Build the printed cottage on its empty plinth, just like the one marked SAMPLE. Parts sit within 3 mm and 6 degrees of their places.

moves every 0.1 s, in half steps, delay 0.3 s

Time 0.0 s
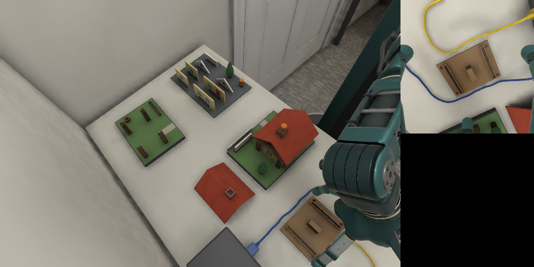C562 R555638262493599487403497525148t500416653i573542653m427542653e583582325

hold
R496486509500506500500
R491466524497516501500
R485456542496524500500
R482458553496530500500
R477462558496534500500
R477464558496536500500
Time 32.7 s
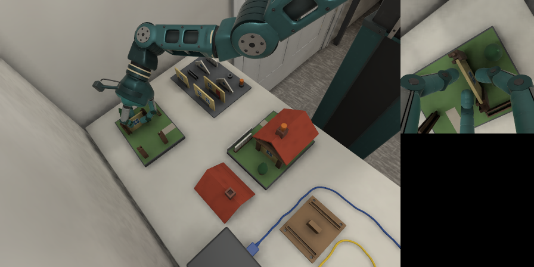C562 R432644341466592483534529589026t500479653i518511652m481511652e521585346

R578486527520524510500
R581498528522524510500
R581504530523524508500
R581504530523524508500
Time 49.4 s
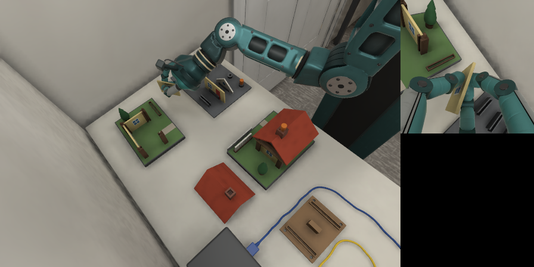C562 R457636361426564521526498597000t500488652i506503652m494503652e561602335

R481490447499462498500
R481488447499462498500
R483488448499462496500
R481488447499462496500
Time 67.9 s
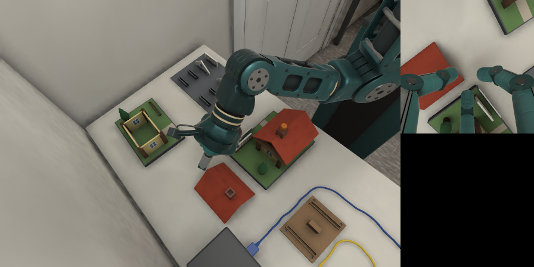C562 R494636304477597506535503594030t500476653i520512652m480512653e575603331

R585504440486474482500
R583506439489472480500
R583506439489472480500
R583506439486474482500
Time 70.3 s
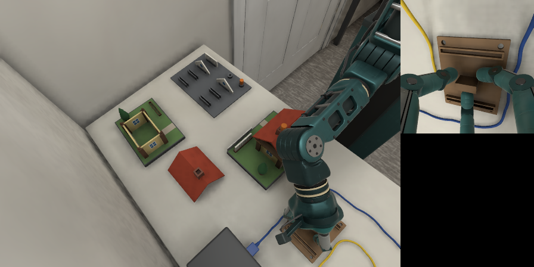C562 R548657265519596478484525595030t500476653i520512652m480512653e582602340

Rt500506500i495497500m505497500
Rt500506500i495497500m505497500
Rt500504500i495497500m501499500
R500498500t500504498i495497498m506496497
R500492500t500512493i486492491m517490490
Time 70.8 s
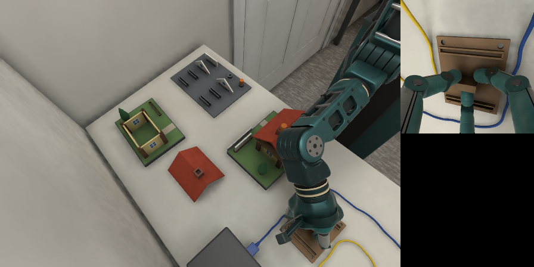C562 R548657265519596478484525595019t500483653i516509653m484509653e582602340

R501484498t500519489i478487484m527485482
R501480498t500520488i476486482m528484480
R500482500i479488485
Rt500514491m529483480
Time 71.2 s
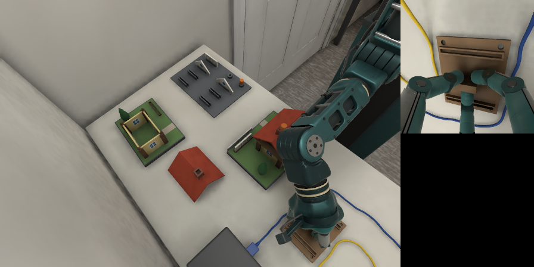C562 R548656265519596478484525595011t500488651i511506651m485509653e582602340

hold
hold
R498466501
R493432504500502500500
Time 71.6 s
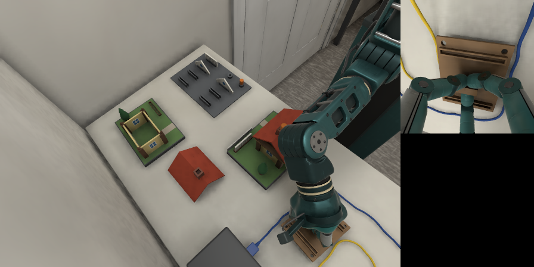C562 R548653265519596478484525595006t500492649i507504649m484509653e582602340

R480416511500508500500
R466416520501514498500
R444432532501522498500
R428452545502528499500
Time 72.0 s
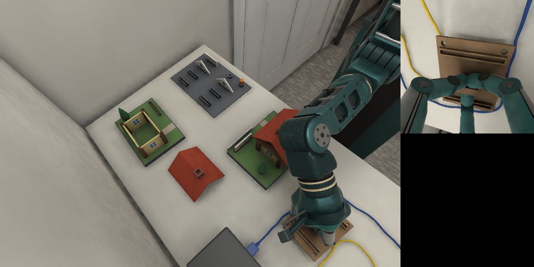C562 R547644266519596478485525596006t500492649i507504649m484509653e582602339

R418474550503532497500
R411490553503534497500
R411500555503534497500
R411502555504536499500
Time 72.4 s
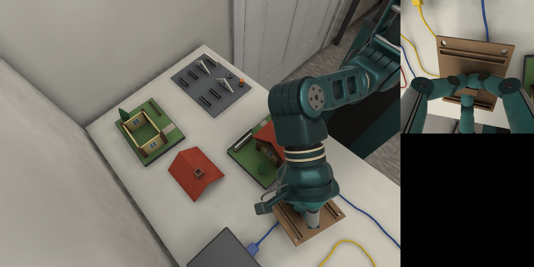C562 R534630274516596475503525597006t500493649i506504649m484509654e579603334

R411504555504536499500
R411502553502534499500
R411502555502534499500
R411502555505536497500
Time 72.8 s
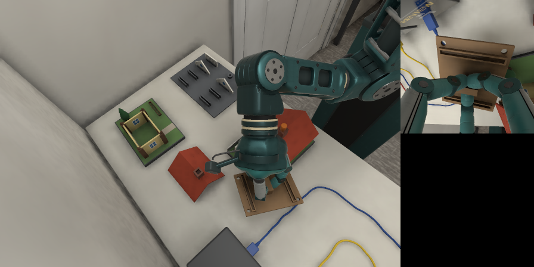C562 R514630286511596473529523593006t500493649i506504649m484509654e572603330

R413502553505536497500
R413500553502536499500
R413500553502536501500
R411500555504534499500
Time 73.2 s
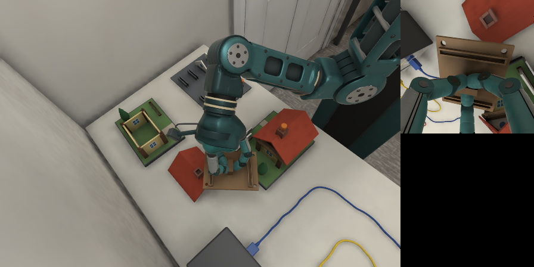C562 R495630298506596472553520582006t500493649i506504649m484509654e560602330

R413500553504534499500
R413500553502536499500
R413500553502536499500
R411500553502536499500
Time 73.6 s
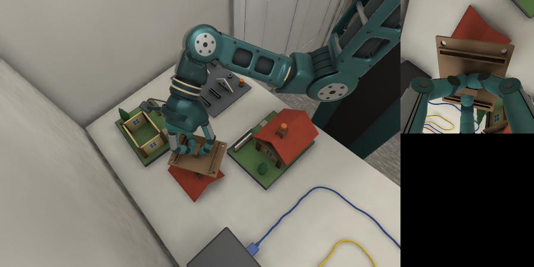C562 R475630310501596473573518566006t500493649i506504649m484509654e548600332

R413500553504534499500
R414502551504534499500
R419508548502534501500
R426514544502530501500
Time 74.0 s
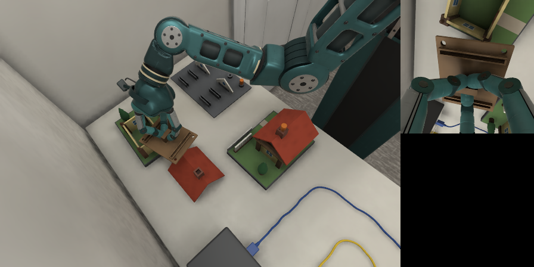C562 R456631321496597475588515544006t500493649i506504649m484509654e535595335

R450520530502520501500
R475524514502510501500
R495518505
R500506500
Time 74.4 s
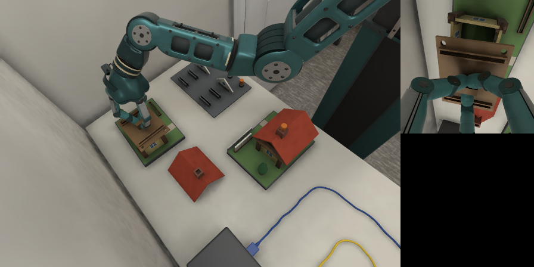C562 R439633332492597478596513523006t500493649i506504649m484509654e524589338

hold
R501500498
hold
hold
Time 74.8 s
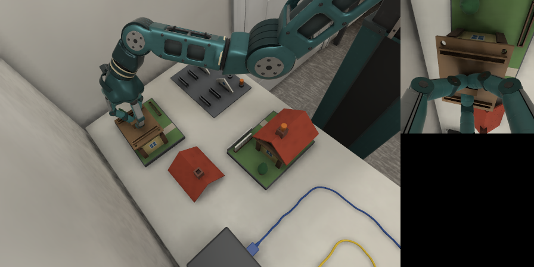C562 R437636333491597478597513521006t500493649i506504649m484509654e524589338

R501502498502500499500
hold
R500504500
R502506501
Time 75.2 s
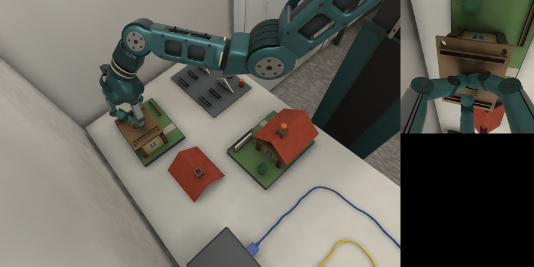C562 R437636333491597479597513521006t500493649i506504649m484509654e524589338

R502506501
R500504500
R500504500
R500506500
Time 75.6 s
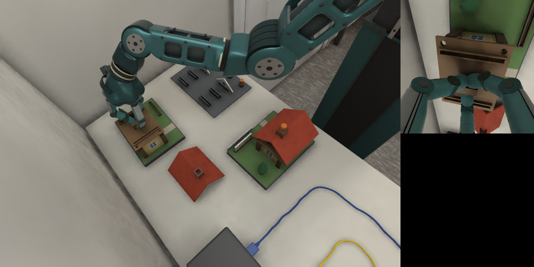C562 R437637333492598480597513521006t500493649i506504649m484509654e524589338

R500508500
R500508500
R500506500
R500506500
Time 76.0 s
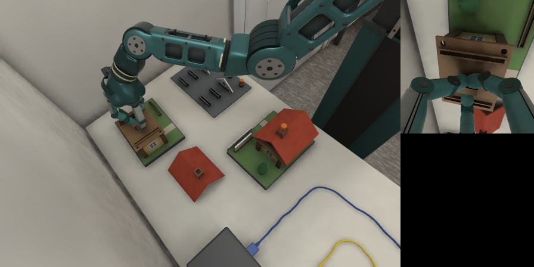C562 R437639333492598480597513521006t500493649i506504649m484509654e524589338

R500504500
hold
hold
Rt500510494i485492489m527484482
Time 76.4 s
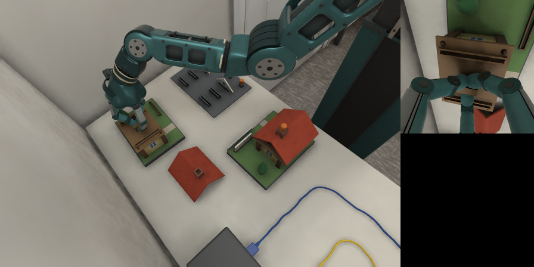C562 R437640333492598479597513521006t500493649i506504649m484510654e524589338

Rt500500499i496498497m515491491
Rt500488503i509505502m501499497
Rt500484504i514508504m496502499
Rt500483504i516509504m496502499
Rt500489502m496503500
R500500500t500497500i505503501m498501500
Rt500501500i504502501
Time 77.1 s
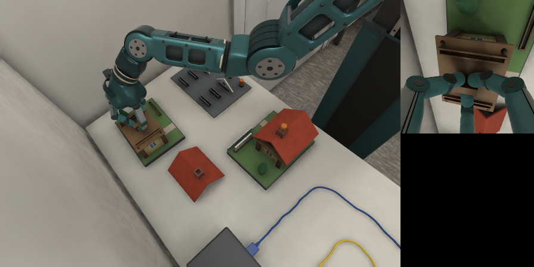C562 R437640333492598480597513521021t500481652i515508651m482511652e524589338

R503486503502502501500i503502502
R508458510502504501500
R521448529505508503500t500501500i501500500
R541464557512514508500t500506497i492495496m508496497
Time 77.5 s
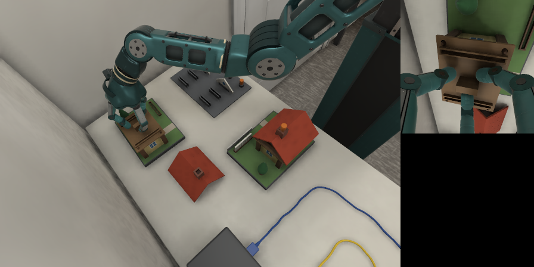C562 R437640333492598480597513521032t500475653i520512652m479512652e525589337

R554484575516520510500t500503500i497498499m501499500
R557500580518522511500t500505499i494496498m505497498
R557510580518522511500t500510496i488493494m512493494
R557514582520522512500t500501500i499500500m501500500
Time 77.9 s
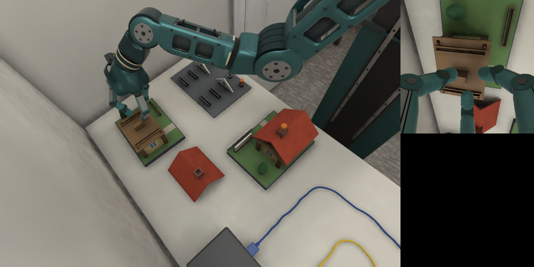C562 R443631342486598487598516513026t500479651i519511651m482510651e534594338

R557516582520522512500t500496502i503502503m496502503
R555516579517522513500
R555516579517522513500
R557514580520522512500t500499500i502501500
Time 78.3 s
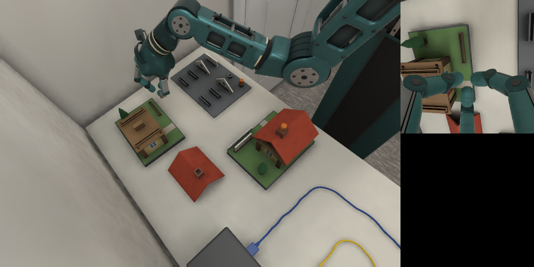C562 R456633360476597504597524499013t500484650i512507649m488507649e549600338

R557516580520522512500
R555516579520522512500
R552520576518520511500
R550526569516518510500
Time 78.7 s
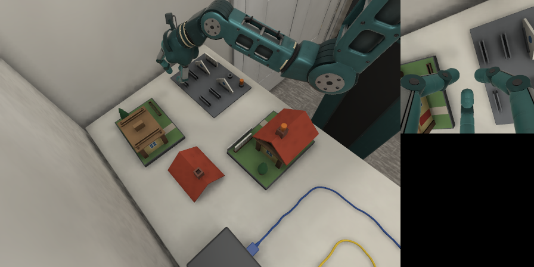C562 R468636379469593521593534487025t500479653i518510653m482511653e562602335

R539528554512516508500
R521528530509510505500
R507524512
R501512502
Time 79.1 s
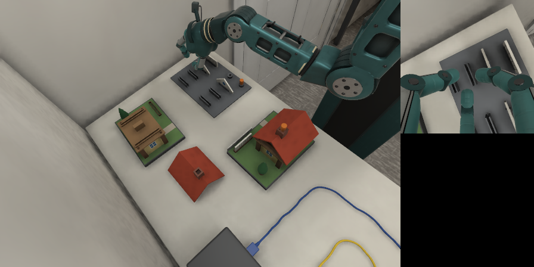C562 R479641395465586537587544479026t500479652i519511652m482511653e568603332

hold
hold
R500524500
R500548500
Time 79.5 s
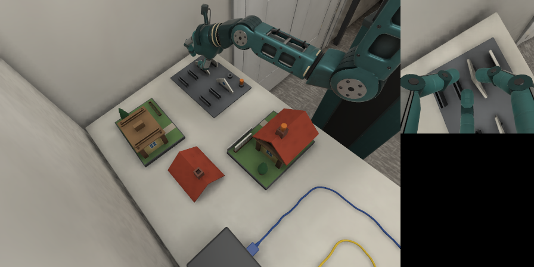C562 R481645398465585540586546478026t500479652i519511652m482511653e569603331

R500548500
R500534500
R500518500
hold
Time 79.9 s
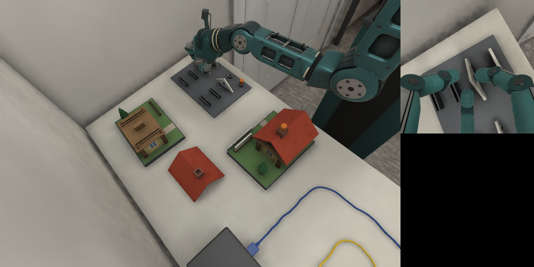C562 R481651398465585540586546478026t500479652i519511652m482511653e568603332

hold
Rt500502500i498499500m503498499
Rt500505500i496498500m505497499
Rm505497500
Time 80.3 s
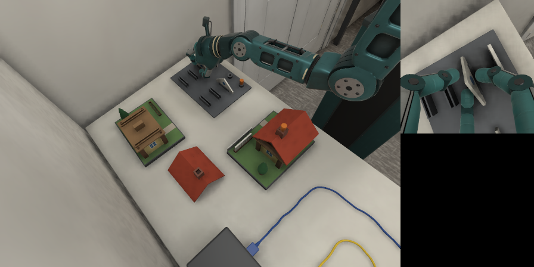C562 R481655398465585540586546478026t500479652i519511652m482511653e568603332

Rt500505500i496498500m504498500
Rt500505500i496498500m504498500
Rt500505500i496498500m504497500
Rt500505500i496498500m504498500
Rt500505500i496498500m504498500
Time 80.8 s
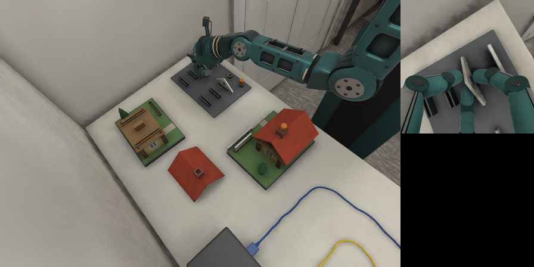C562 R481655398465585540586546478015t500485652i515508652m487508652e568603332

Rt500505500i498499500m505497500
Rt500499500i500500499
R500498500i500500499m505497499
R500488500t500505498i493496497m505497497
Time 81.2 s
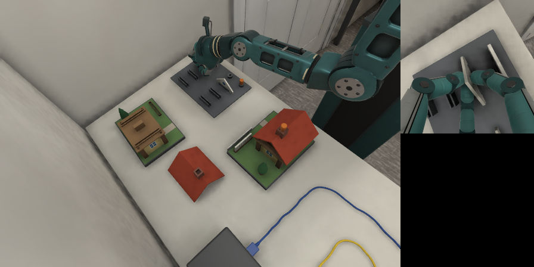C562 R481655398465585540586546478006t500490653i512507653m490506653e568603332

R500476500t500512494i485491492m512493491
R500482500t500517491i478488487m519489486
Rt500516491i478488486m519489485
Rm519489486
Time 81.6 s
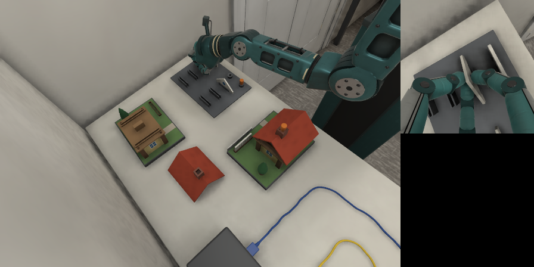C562 R481653398465585540586546478004t500491652i512507653m493504653e569603332

hold
R499496498
R491480487500492500500
R480466476500480500500
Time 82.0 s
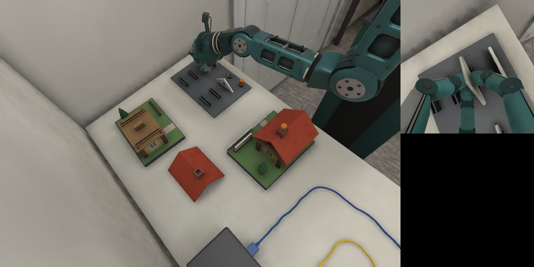C562 R481651398465585540586546478001t500493651i511506652m494503652e569603332

R471466463500472500500
R463474455502466501500
R461482452502464501500
R461486452500462500500
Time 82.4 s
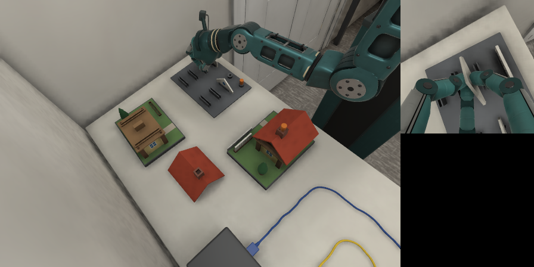C562 R478646394462585537588546486001t500493652i511506652m494503652e568603332

R461486452500462500500
R459486452500464500500
R459486452501464498500
R461486452501462498500
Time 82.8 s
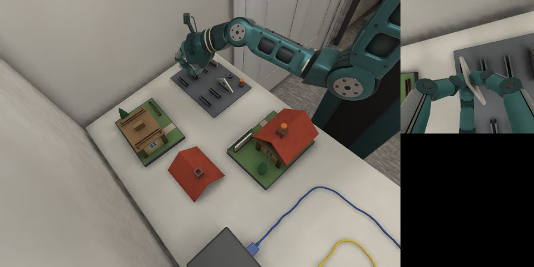C562 R469642383453584526588546511001t500493651i511506652m494503652e566603333

R461486452500462500500
R459486452500464500500
R459486454500464500500
R461486454500464500500
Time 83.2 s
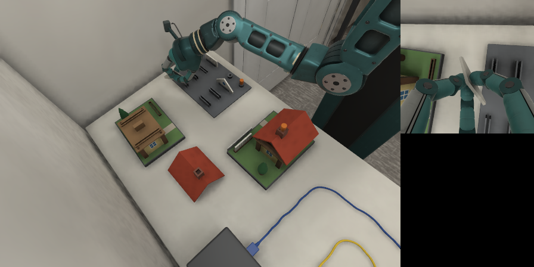C562 R460639372448585513582545536000t500493651i511506652m494503652e559602337

R461486452500462500500
R459486452500462500500
R459484452501464498500
R459484452501464498500
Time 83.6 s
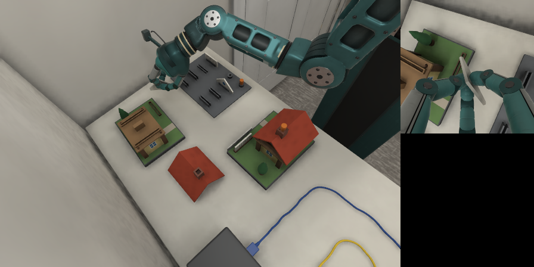C562 R451636361447585499569544557000t500493651i511506652m494503652e550600341

R459486452500464500500
R459488454500464500500
R460492456500464500500
R465498460500468500500
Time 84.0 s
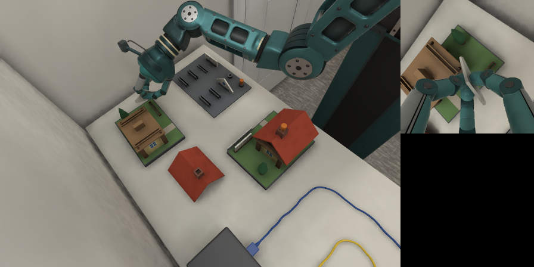C562 R442633350449585485551543574000t500493651i511506652m494503652e538595345

R477512471500478500500
R488522484501488498500
R495516495
R500504500
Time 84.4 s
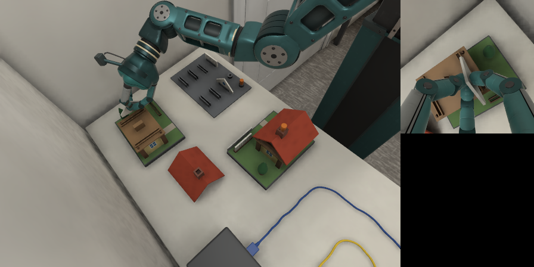C562 R434632341454585474531543585000t500493651i511506652m494503652e527589347

R502502501
hold
R500500500
hold
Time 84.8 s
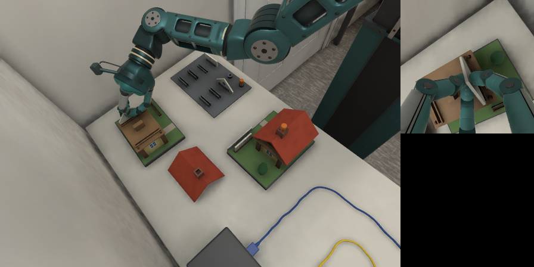C562 R433635339456585472528542586000t500493651i511506652m494503652e525588347

hold
hold
R500502500501500502500
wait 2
R500502500
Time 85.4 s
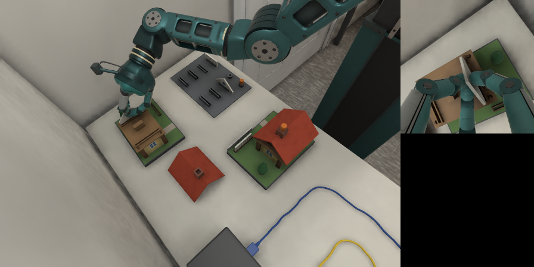C562 R433635340455585473528542586000t500493651i511506652m494503652e525588347

R500504500
R500504500
R500506500
R500508500
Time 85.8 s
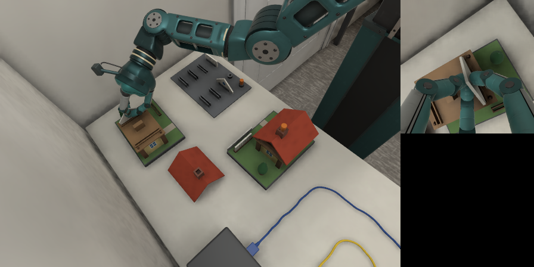C562 R433636339455585473528542586000t500493651i511506652m494503652e525588347

R500508500
hold
hold
hold
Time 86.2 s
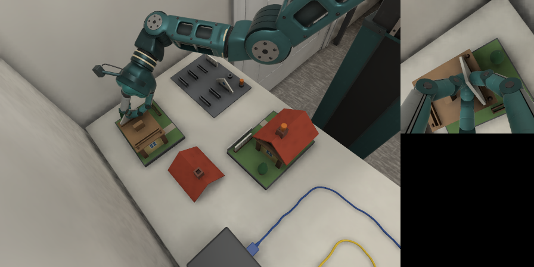C562 R433637339455585473528542586000t500493651i511506652m494503652e525588347

Rt500507496i489494494m510494494
Rt500501500i499500500m501500500
Rt500499500i501500500m499500500
Rt500498500i501501500m499501500
R500502500t500498499i501501499m498501499
Rt500497499i501501499m498501499
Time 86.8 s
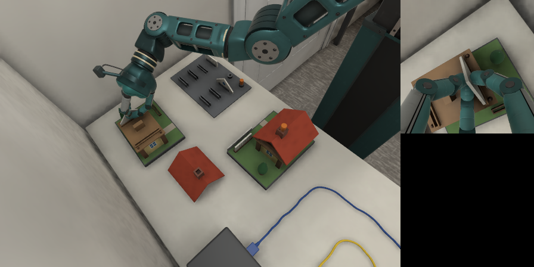C562 R433637340455585473528542586003t500492652i512507653m493504652e525588347

Rt500491500i507504499m490505500
Rt500489501i509505500m489507501
Ri506504500m491505501
Ri501501501
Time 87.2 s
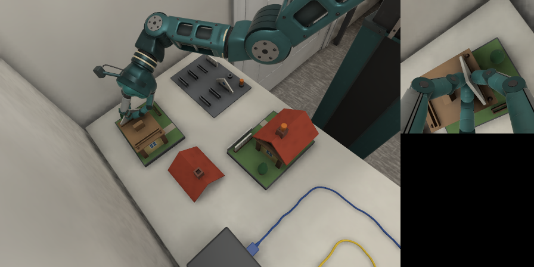C562 R433638339455585473528542586010t500488651i514508652m490506651e525588347

Ri498499500
Rt500499500
R500482500
R501450502
R516440519501502496500
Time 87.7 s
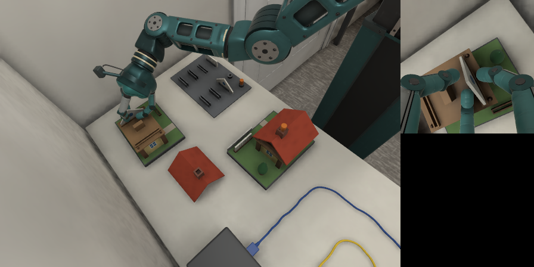C562 R433638340455585473528542586026t500479652i519511653m482511652e525588347

R539450546503508488500
R557474565504514485500
R563498575505514483500
R564514577505514481500
